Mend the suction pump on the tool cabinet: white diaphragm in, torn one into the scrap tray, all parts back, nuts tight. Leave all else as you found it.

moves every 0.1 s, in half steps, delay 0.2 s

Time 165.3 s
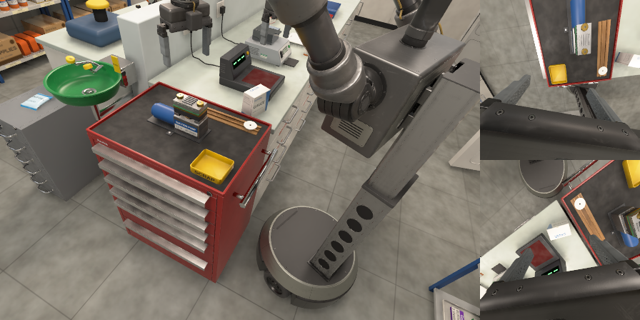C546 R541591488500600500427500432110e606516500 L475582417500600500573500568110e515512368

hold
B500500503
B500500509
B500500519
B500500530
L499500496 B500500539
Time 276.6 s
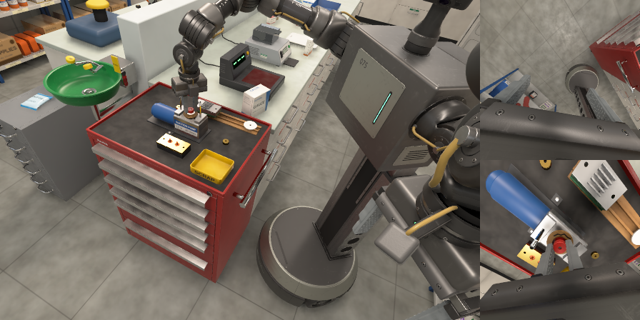C546 R470646448500600500575500566023e512554489 L556582282500600500479500598110e619512292

R497500499500378500500
R497500499500378500500e501498497
R497500499500378500500
R497500499500380500500e500502500
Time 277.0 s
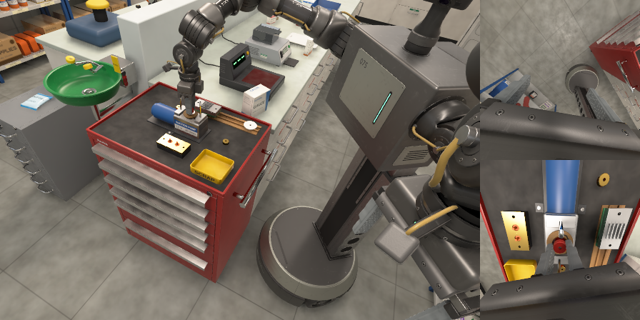C546 R470646448500600500498500600023e512554489 L557582282500600500479500598110e619512292

R497502499500380500500e498506501
R499502498500378500500
R499502498498376501500e500498500
R499502498498378501500e498506504
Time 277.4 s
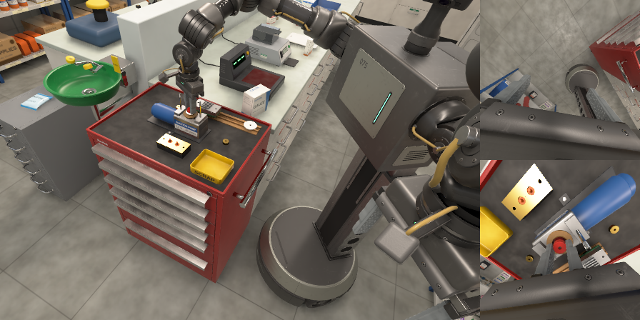C546 R470646448501600500430500571023e512555489 L557582282500600500479500598110e619512292

R499502498500380500500e499504503
R499502498500376500500e498506501
R499502498500376500500
R501502497500396500511
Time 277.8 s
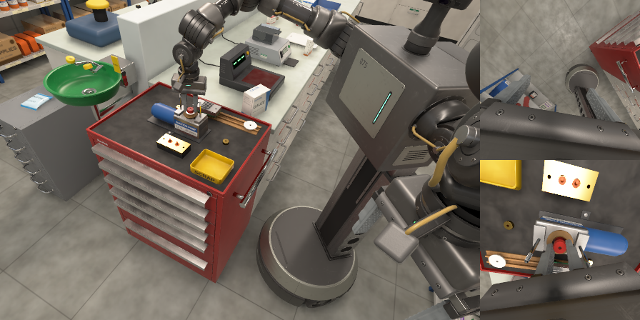C546 R470646448500600500400500492023e512554489 L556582282500600500479500598110e619512292

R501502497500442500500
R501502497500480500500
hold
R499498503500518500500
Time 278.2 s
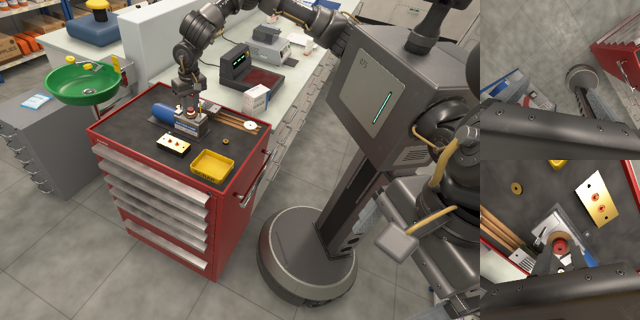C546 R470646448500600500422500437034e513553488 L556582282500600500479500598110e619512292

R501498502500562500500
R500500500500602500500
R500502500500620500500
R498500501500624500500
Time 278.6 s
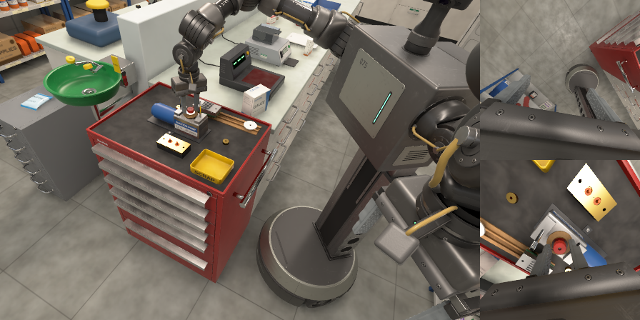C546 R470646448500600500408500461034e512554488 L556582282500600500479500598110e619512292

R500500500500622500500e497516509
R500500500500622500500e499508506
R502500499500622500500e501498502
R500500500500622500500
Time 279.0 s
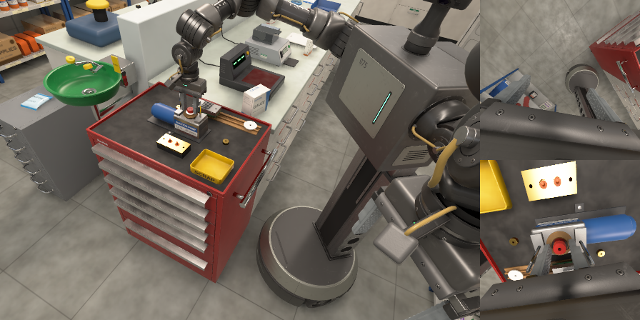C546 R470646448500600500417500556034e511559490 L556582282500600500479500598110e619512292

R500498500500622500500e500500500
R501500502500620500500e501498502
R500498500500622500500e502494499
R500500500500624500500e500500500
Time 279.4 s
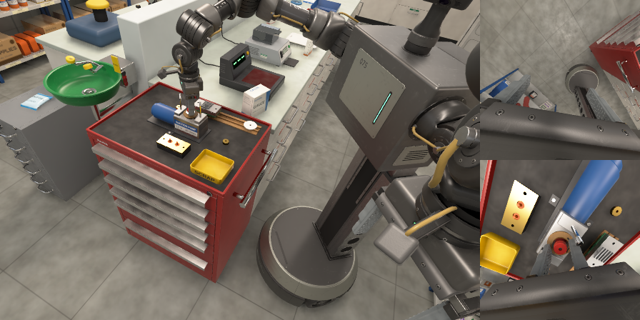C546 R470646448500600500478500598034e511560490 L556582282500600500479500598110e619512292

R500500500500622500500e499502498
R500502500500620500500e499500498
R500500500500620500500e500500500
R501500502500622500500e499496496
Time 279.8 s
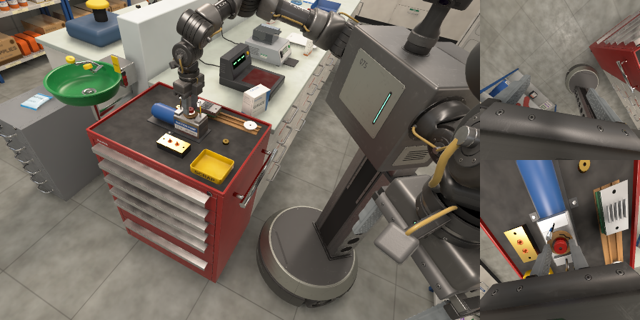C546 R470646448500600500569500572034e511559491 L556582282500600500479500598110e619512292

R501500502500622500500
R500498500500622500500e499502498
R500500500500624500500e501498497
R500498500500622500500e501496497
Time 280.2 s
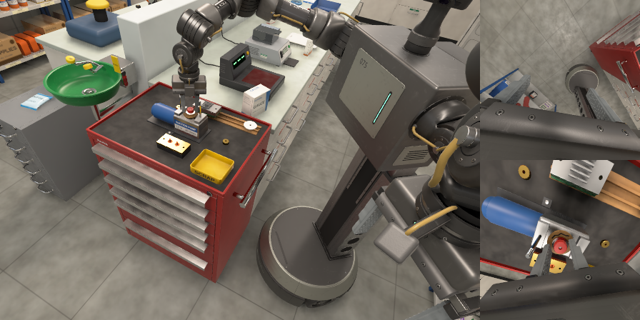C546 R470646448500600500600500494034e511560491 L556582282500600500479500598110e619512292

R502500499500620500500e501498502
R500500500500622500500e500502500
R500500500500622500500e501500502
R500500500499604498466
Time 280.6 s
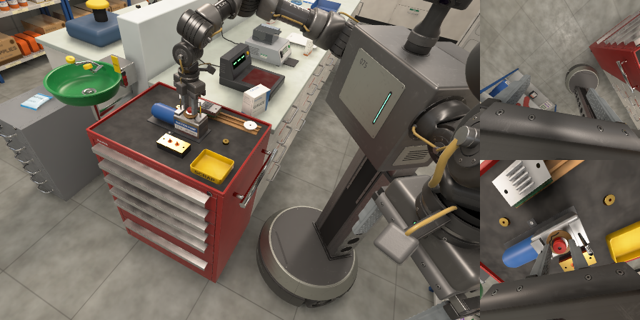C546 R470646448500600500568500426034e511559490 L556582282500600500479500598110e619512292

R500500500500558500500
R501500502500520500500
R502500499e502494499
hold
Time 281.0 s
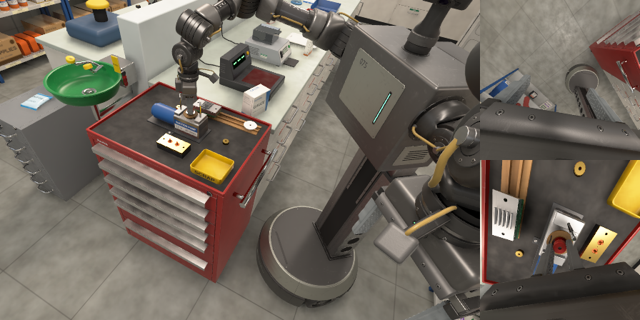C546 R470646448500600500515500401023e511560491 L556582282500600500479500598110e619512292

hold
R502500499500482500500
R502500499500436500500
R502500499499398498500
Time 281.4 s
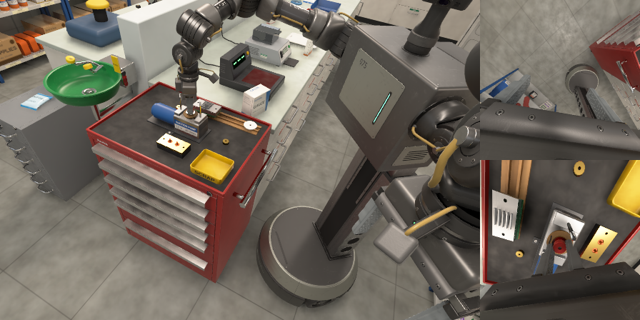C546 R470646448500600500519500402023e511559490 L556582282500600500479500598110e619512292

R502500499499382498500e506474491
R500500500500378500500
R500500500500376500500e505486497
R500500500500376500500e499504503
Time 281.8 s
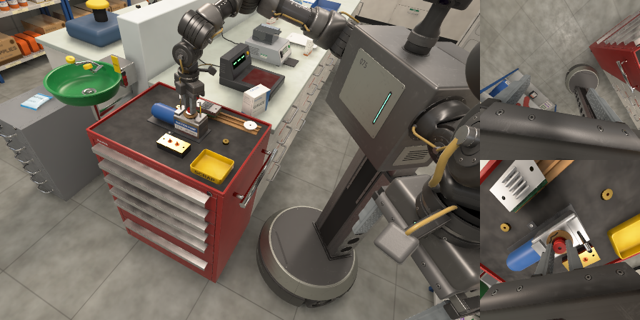C546 R470646448500600500583500444023e512555488 L556582282500600500479500598110e619512292

R500500500500378500500
R500500500500378500500e500500500
R498500501500378500500e498504501
R498500501500378500500
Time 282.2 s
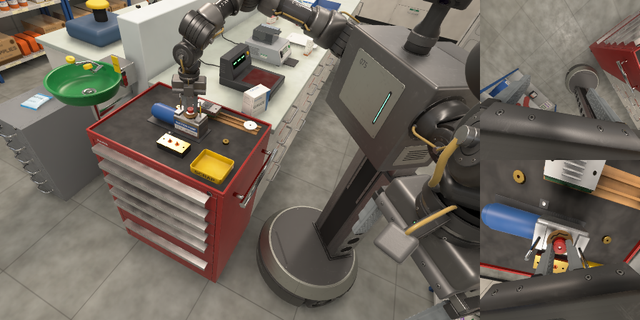C546 R470646448500600500596500528023e512554489 L556582282500600500479500598110e619512292

R498500501500378500500e500500500
R498500501500378500500
R497500499500380500500e499502498
R497500499500378500500e497506499
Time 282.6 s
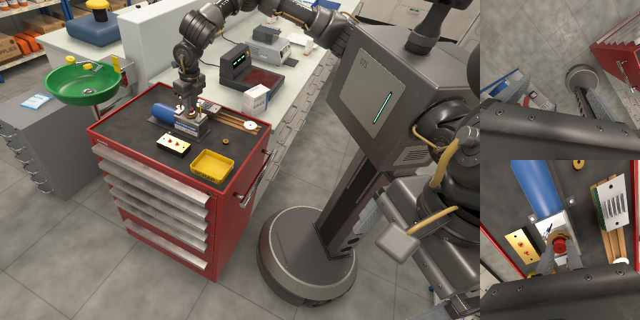C546 R470646448500600500550500587023e512554489 L557582282500600500479500598110e619512292

R497500499500378500500
R497500499500376500500e501498497
R497502499500376500500e499504498
R497502499501378502500
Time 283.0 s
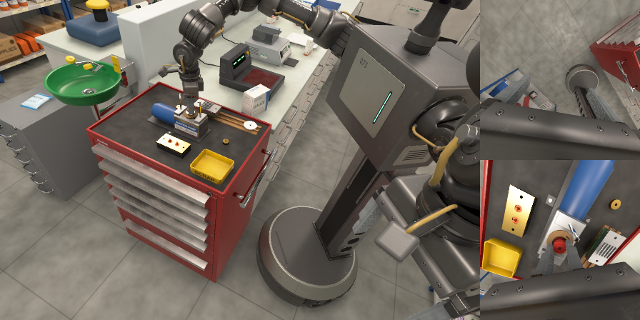C546 R471646448500600500466500594023e512554489 L557582282500600500479500598110e619512292

R499502498501378502500e499502498
R498502497501378502500
R498502497500378500500e500502500
R498502497500378500500e499506503
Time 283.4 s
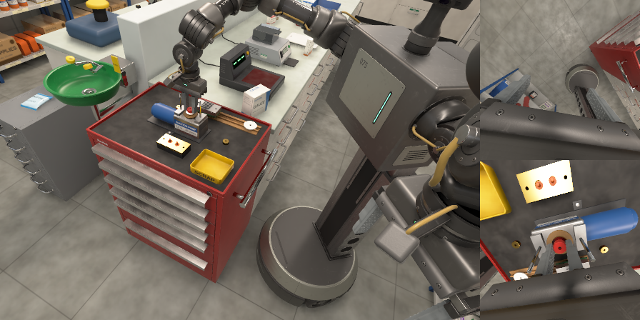C546 R470646449500600500403500524023e512554488 L556582282500600500479500598110e619512292

R499502498500378500500
R501500497498396501500
R501498497498440501500
R501496497500480500500
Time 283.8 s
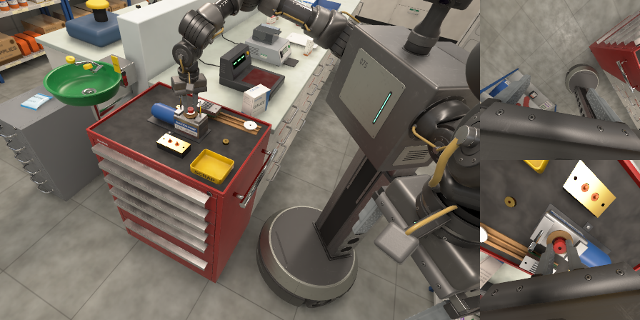C546 R470646448500600500417500444023e513553488 L556582282500600500479500598110e619512292

hold
hold
hold
R501488497
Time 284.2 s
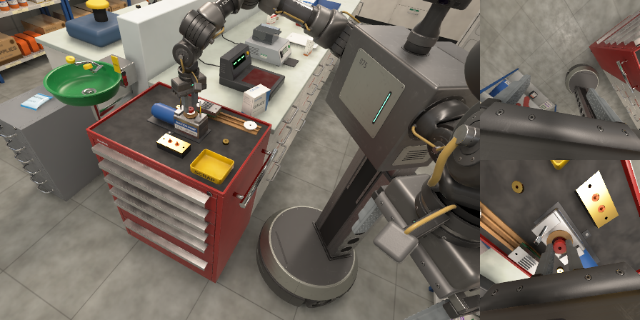C546 R470646448500600501423500437023e513552487 L556582282500600500479500598110e619512292

R501476497
R502464499500510500500
R501458502500520500500
R501448502500538500500
R504442502500556500500
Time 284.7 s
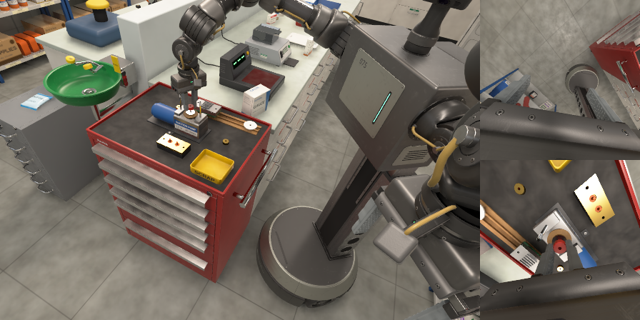C546 R470642448500600500421500439023e514550488 L556582282500600500479500598110e619512292

R516440501500570500500
R531446503500574500500
R555470506500582500500e515478539
R573496507500590500500e514490551
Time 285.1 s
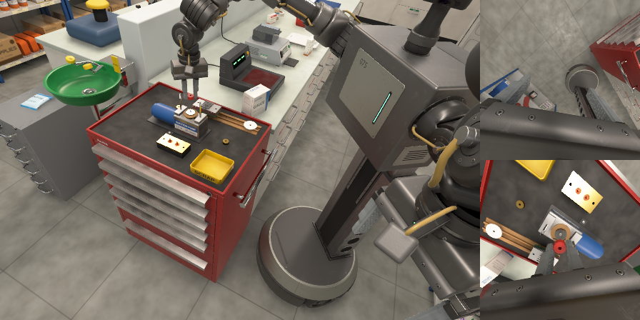C546 R471630448500600500404500471023e516545489 L556582282500600500479500598110e619512292

R585522509499598498500e507508556
R585538509499602498500e504512548
R573560507499606498500e496526537
R555576506499606498500e487546524
